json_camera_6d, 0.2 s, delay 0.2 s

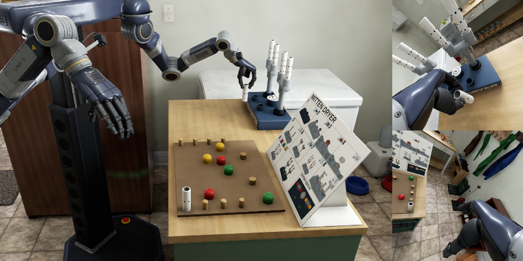R -204 -14 827, -1 88 48, 86 26 -45, 96, tips 15 -12 123, 21 106 124, 4 106 125, -13 107 122, -28 104 102. L 227 -204 1594, -1 88 48, -95 14 -28, 17, tips 15 -30 124, 24 -61 126, 6 -63 125, -10 -43 56, -22 -42 51. Base. Camera 756, 1 -88 -48
{"right": {"position": [-0.204, -0.014, 0.827], "rotation": [0.518, -0.407, 0.752, 0.855, 0.257, -0.450], "gripper": 0.096, "thumb": [0.015, -0.012, 0.123], "index": [0.021, 0.106, 0.124], "middle": [0.004, 0.106, 0.125], "ring": [-0.013, 0.107, 0.122], "little": [-0.028, 0.104, 0.102]}, "left": {"position": [0.227, -0.204, 1.594], "rotation": [0.315, 0.458, -0.832, -0.949, 0.139, -0.283], "gripper": 0.017, "thumb": [0.015, -0.030, 0.124], "index": [0.024, -0.061, 0.126], "middle": [0.006, -0.063, 0.125], "ring": [-0.010, -0.043, 0.056], "little": [-0.022, -0.042, 0.051]}, "base": [0.000, 0.000, 0.000]}

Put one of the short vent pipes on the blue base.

{"right": {"position": [-0.204, -0.014, 0.827], "rotation": [0.518, -0.408, 0.752, 0.855, 0.257, -0.450], "gripper": 0.096, "thumb": [0.015, -0.012, 0.123], "index": [0.021, 0.106, 0.124], "middle": [0.004, 0.106, 0.125], "ring": [-0.013, 0.107, 0.122], "little": [-0.028, 0.104, 0.102]}, "left": {"position": [0.260, -0.228, 1.641], "rotation": [0.578, 0.397, -0.713, -0.816, 0.269, -0.512], "gripper": 0.002, "thumb": [0.016, -0.042, 0.121], "index": [0.023, -0.054, 0.123], "middle": [0.006, -0.057, 0.123], "ring": [-0.010, -0.043, 0.056], "little": [-0.021, -0.042, 0.051]}, "base": [0.000, 0.000, 0.000]}
